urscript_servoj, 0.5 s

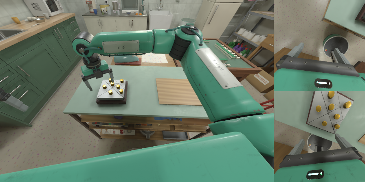R joints 102 2 -91 89 -78 90 -116, 509 125 196, 0 0 -100, 38 -92 0, 110. L joints 103 90 -79 127 -75 109 -140, 369 446 249, 0 0 -100, 0 -100 0, 110. Torso joints 545. Base. Camera 131 -9 552, 64 -10 -76, -15 -99 0
servoj([1.7728, 0.0377, -1.5902, 1.5469, -1.3681, 1.5653, -2.0251]) # right
rq_move(0) # right
servoj([1.8059, 1.5772, -1.3801, 2.2234, -1.3059, 1.9068, -2.4504]) # left
rq_move(0) # left
set_torso([0.545])
set_base([0.000, 0.000, 0.0000])

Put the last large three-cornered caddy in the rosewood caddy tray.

halt
